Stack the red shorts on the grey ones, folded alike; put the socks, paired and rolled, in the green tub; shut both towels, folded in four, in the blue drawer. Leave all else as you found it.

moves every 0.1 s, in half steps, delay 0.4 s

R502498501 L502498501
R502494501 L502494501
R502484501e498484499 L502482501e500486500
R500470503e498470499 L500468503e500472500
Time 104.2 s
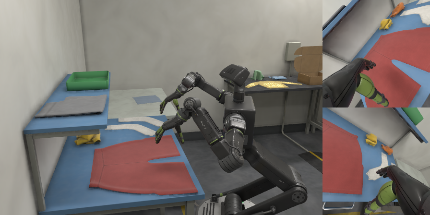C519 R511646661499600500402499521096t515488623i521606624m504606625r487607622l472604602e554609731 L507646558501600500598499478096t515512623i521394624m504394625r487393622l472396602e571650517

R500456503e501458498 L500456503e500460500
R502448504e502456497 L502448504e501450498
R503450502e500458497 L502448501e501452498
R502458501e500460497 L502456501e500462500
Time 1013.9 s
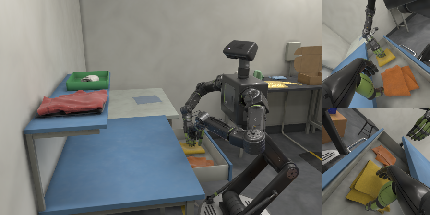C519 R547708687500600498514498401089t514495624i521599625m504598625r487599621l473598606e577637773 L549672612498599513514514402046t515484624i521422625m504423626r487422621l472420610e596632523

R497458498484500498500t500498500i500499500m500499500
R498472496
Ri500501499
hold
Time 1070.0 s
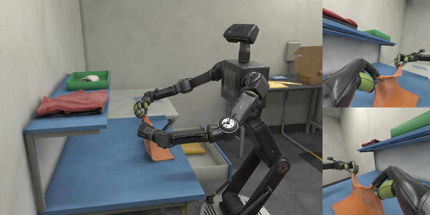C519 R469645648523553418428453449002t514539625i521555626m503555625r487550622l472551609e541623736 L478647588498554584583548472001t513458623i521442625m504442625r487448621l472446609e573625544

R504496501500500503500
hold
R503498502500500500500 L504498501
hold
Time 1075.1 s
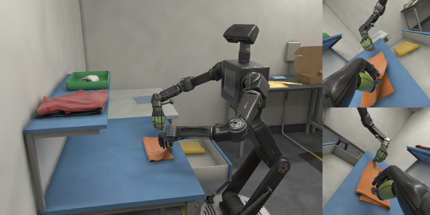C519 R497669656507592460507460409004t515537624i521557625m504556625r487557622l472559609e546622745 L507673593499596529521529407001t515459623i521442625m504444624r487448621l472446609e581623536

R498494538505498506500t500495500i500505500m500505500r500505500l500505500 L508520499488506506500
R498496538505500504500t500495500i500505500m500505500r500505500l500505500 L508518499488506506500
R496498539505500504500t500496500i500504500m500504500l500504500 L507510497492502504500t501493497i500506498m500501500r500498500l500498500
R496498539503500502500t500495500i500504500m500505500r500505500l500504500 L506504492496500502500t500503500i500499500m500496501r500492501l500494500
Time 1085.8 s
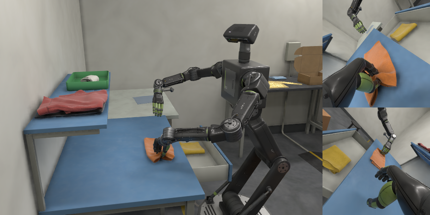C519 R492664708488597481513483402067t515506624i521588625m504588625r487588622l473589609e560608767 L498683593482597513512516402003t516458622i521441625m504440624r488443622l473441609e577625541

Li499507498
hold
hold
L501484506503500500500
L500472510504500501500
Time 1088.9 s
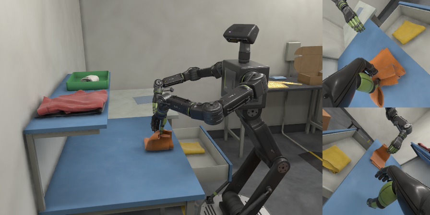C519 R492664708488597481513483402067t515506624i521588625m504588625r487588622l473589609e560608767 L495661618488596475518477404002t515458622i520441625m504441624r488443622l473442609e556608554

L498516538478496496500m500502499
L499520536478496496500
L500524534478498496500
L498526533478498496500
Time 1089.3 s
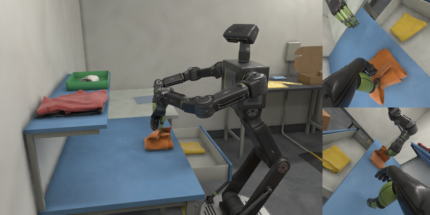C519 R492664708488597481513483402067t515506624i521588625m504588625r487588622l473589609e560608767 L494663626491591459520461410002t515458622i520441625m504441624r488444622l472442609e548606567

L499526529480498498500
L501516516488498499500
L502504504
hold
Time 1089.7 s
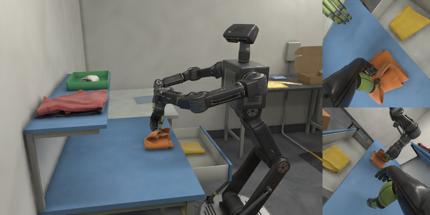C519 R492664708488597481513483402067t515506624i521588625m504588625r487588622l473589609e560608767 L494667634496583444521446419001t515458622i521441624m504441624r488444622l472443609e544605584

hold
hold
hold
hold
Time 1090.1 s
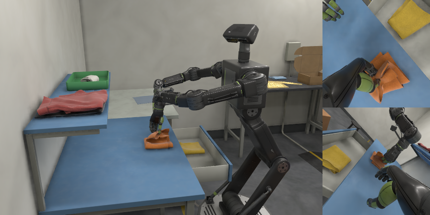C519 R492665709488597481513483402067t515506624i521588625m504588625r487588622l473589609e560608767 L493671638498575434521436426001t515458622i521441624m504441624r488444622l472443609e543606594

hold
hold
L503504507497500500500
L501510516494500501500
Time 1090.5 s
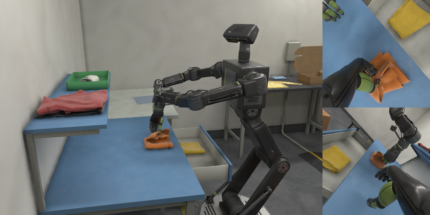C519 R492664708488597481513483402067t515506624i521588625m504588625r487588622l473589609e560608767 L493671638498575434521436426001t515458622i521441624m504441624r488444622l472443609e543606594

L500514520493498500500i500507498
L500514517493498500500
L499514514496500499500
L501516513496500499500
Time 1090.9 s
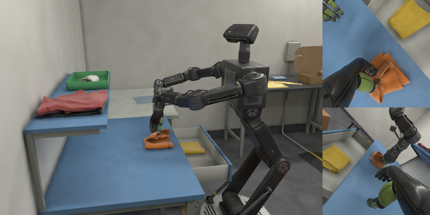C519 R492664708488597481513483402067t515506624i521588625m504588625r487588622l473589609e560608767 L493672640498575433521435427001t515458622i521441624m504441624r488444622l473443609e543606595

L502518511496500499500
L503516510496500499500
L502508504
hold
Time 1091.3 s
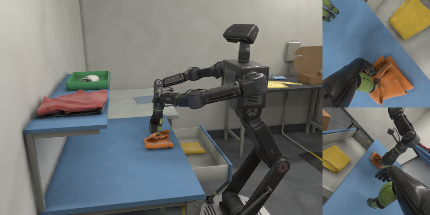C519 R492665709488597481513483402067t515506624i521588625m504588625r487588622l473589609e560608767 L492675643499572430521432430001t515458622i521441625m504441624r488444622l472443609e544608604

L504498498
L504498498
hold
hold
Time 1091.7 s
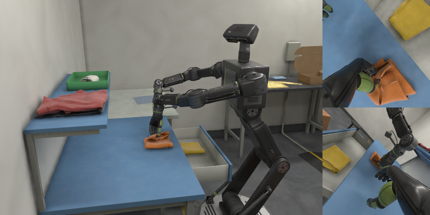C519 R492664708488597481513483402067t515506624i521588625m504588625r487588622l473589609e560608767 L492679645500569428521430432001t515458622i521442625m504441624r488444622l472443609e545609611

L504496498
hold
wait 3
L504494495t501492497i499506498l500499500
L505494494t500501500i500501500m500498501r500495500l500495500
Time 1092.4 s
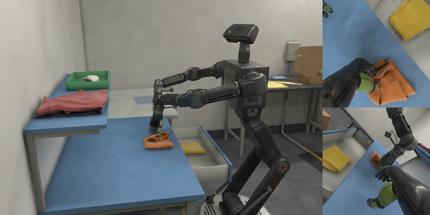C519 R492664708488597481513483402067t515506624i521588625m504588625r487588622l473589609e560608767 L492679645499570428521430432001t515458622i521442625m504441624r488444622l472443609e545609610

L505494494t500511502i500495501m500495501r500492500l500492500
L505492494t500514502i500493501m500494501r500490500l500492500
L504492495t500516502i500490501m500492501r500491500l500491500
L504492495t500509501i500495500m500496501r500495500l500495500
L505492496t500507500i500494500m500494500r500494500l500493500
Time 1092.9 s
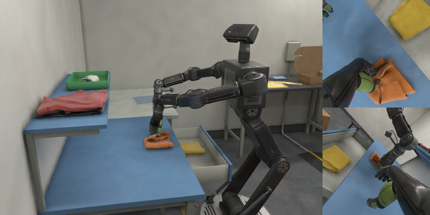C519 R492664708488597481513483402067t515506624i521588625m504588625r487588622l473589609e560608767 L492678645500570428521430432003t515459622i521441625m504440624r488442622l472440609e545609609

L505492494
L505492494t500506500i500494500m500494500r500494500l500493500
L505492494l500496500
hold
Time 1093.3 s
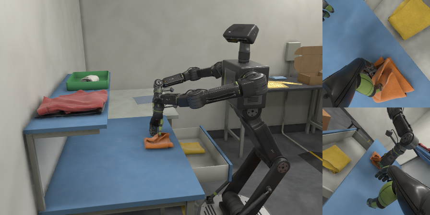C519 R492664708488597481513483402067t515506624i521588625m504588625r487588622l473589609e560608767 L493677644499570428521430432027t515474625i521432626m504433626r488432622l472431609e545609608

hold
hold
hold
hold
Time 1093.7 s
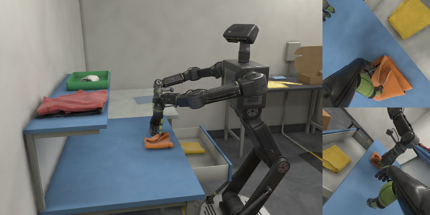C519 R492664708488597481513483402067t515506624i521588625m504588625r487588622l473589609e560608767 L493676643499570428521430432038t515480624i521426626m504427626r488426622l472424609e544608606

L500494517512502504500t500502500i500498500m500498500r500498500l500498500e498494499
L498490533525504506500t500504500i500496500m500496500r500496500l500496500e496494485
L499486519531504505500l500496500
L501484498529504504500t500504500i500496500m500495500r500495500l500496500
L499480487529504504500t500503500r500497500l500497500
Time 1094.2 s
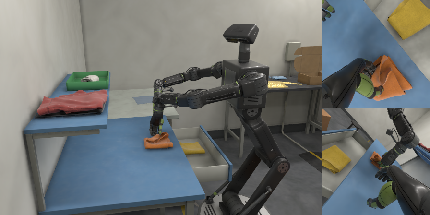C519 R492664708488597481513483402067t515506624i521588625m504588625r487588622l473589609e560608767 L493676644499570429521431431039t515480625i521426626m504426626r488426622l472424609e544608606

L501476486531506505500t500504500i500496500m500496500r500496500l500496500
L499474484531506505500
L499474484529504504500t500504500i500496500m500497500r500496500l500497500
L499476484529504504500l500498500
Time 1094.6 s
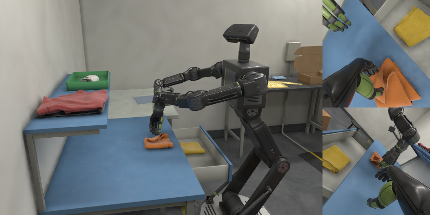C519 R492664708488597481513483402067t515506624i521588625m504588625r487588622l473589609e560608767 L492674648494584446521448417048t515485625i521421626m504421626r487421622l472419609e543608597

L500480483529504504500t500503500i500497500m500497500r500497500l500497500
L500482480529504504500
L500482480530506502500t500503500i500497500m501497500r500497500l500498500
L501484478530506502500i500498500r500498500
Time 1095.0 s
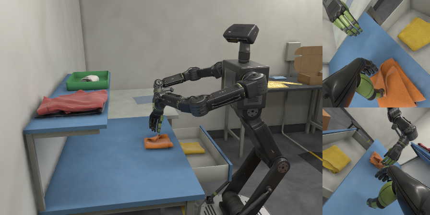C519 R492664708488597481513483402067t515506624i521588625m504588625r487588622l473589609e560608767 L491669646490594467519469407056t515489625i521417626m503418626r487417622l472415609e545610582

L500486476529504504500t500503500i500497500m500497500r500497500l500498500
L500488476529504504500
L502490477530504502500t500503500i500498500m500497500r500498500l501498499
L503494475530504502500e527526473
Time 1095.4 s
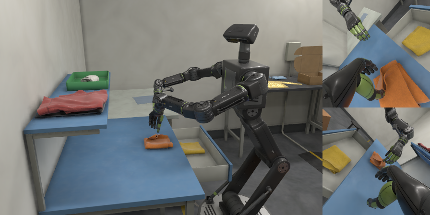C519 R492664708488597481513483402067t515506624i521588625m504588625r487588622l473589609e560608767 L490666643487599489516491402062t515491625i521414626m504415626r487414622l472412609e549614571

L503500472529504504500t500502500i500498500m500498500r500498500l500498499e529528477
L501502471529504504500l500499500e528532485
L501504471530504502500t500502500i500498500m500498500r500498500l500498500e527534493
L502508470530504502500e527534497
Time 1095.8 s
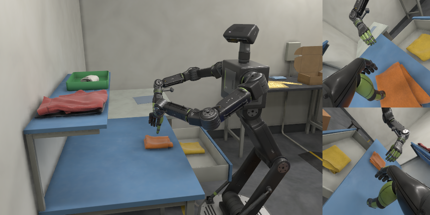C519 R492664708488597481513483402067t515506624i521588625m504588625r487588622l473589609e560608767 L490663639484598512513514402067t515494625i521412626m504412626r487411622l472410609e556620563

L504508471528504503500
L504506481518502503500
hold
hold
